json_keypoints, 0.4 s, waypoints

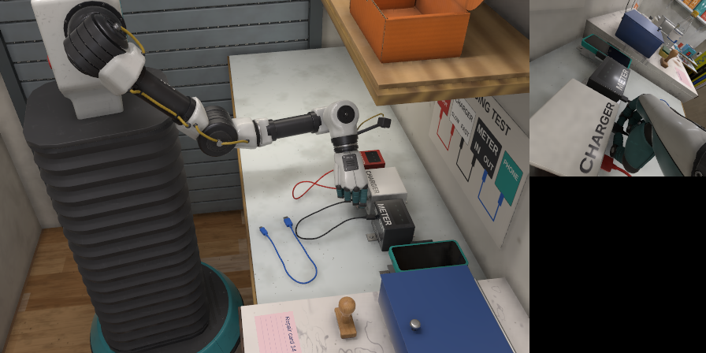R 544 -340 33, 12 -2 -99, -22 -98 0, 2, tips 15 34 105, 18 58 108, 7 43 67, -10 40 59, -21 39 54. Base. Camera 83 -1204 907, 19 75 -63, 96 -28 -4
{"arm": {"points": [529.8, -337.8, 152.5, 546.1, -329.9, 33.4, 541.3, -351.1, 33.3], "thumb": [14.7, 34.2, 105.5], "index": [18.2, 58.3, 108.0], "middle": [6.6, 43.5, 67.1], "ring": [-9.6, 40.0, 59.3], "little": [-20.9, 39.0, 54.2]}, "base": [0.0, 0.0, 0.000]}

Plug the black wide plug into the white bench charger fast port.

{"arm": {"points": [544.0, -335.3, 154.5, 562.2, -330.9, 35.5, 554.8, -349.4, 35.4], "thumb": [19.0, 50.2, 96.6], "index": [22.4, 40.4, 97.5], "middle": [6.6, 44.5, 62.6], "ring": [-10.6, 41.7, 56.7], "little": [-20.9, 40.0, 52.2]}, "base": [-0.2, 0.0, 0.000]}
